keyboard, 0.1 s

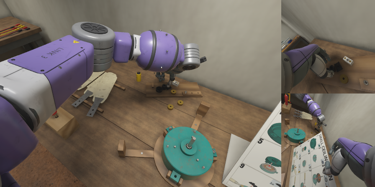R 477 168 55, 0 100 0, -34 0 94, 16, tips 17 25 106, 17 69 108, 6 44 74, -10 40 66. L 117 435 484, 0 100 0, 48 0 -88, 36, tips 15 -21 124, 24 -72 125, 6 -72 125, -10 -40 66. Base. Head 32 47. Camera 489, 0 73 68, 100 0 0

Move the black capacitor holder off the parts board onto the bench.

L> f6
